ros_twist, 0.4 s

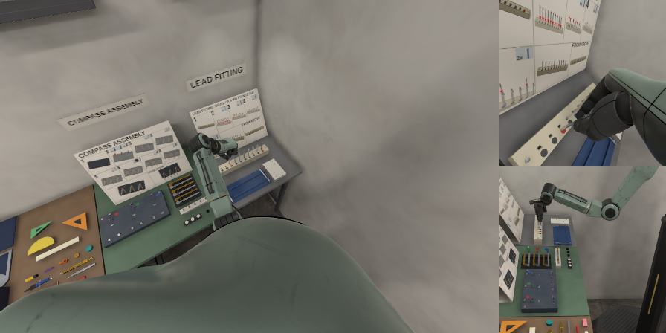R 627 268 929, 3 -8 -100, 89 -45 6, 0, tips 19 46 148, 22 65 150, 8 54 76, -13 52 67. Base. Head 14 56. Camera 99 18 1689, 54 14 -83, 25 -97 0

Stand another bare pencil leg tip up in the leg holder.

twist: {linear: {x: 0.019, y: -0.004, z: -0.005}, angular: {x: -0.01, y: 0.00, z: -0.90}}
gripper: {position: 0.000}
thumb: {thumb_x: 0.000, thumb_y: 0.000, thumb_z: 0.000}
index: {index_x: 0.000, index_y: 0.000, index_z: 0.000}
middle: {middle_x: 0.000, middle_y: 0.000, middle_z: 0.000}
ring: {ring_x: 0.000, ring_y: 0.000, ring_z: 0.000}
cmd_vel: {linear: {x: 0.000, y: 0.000}, angular: {z: 0.000}}
head: {pan: 0.00, tilt: 0.00}
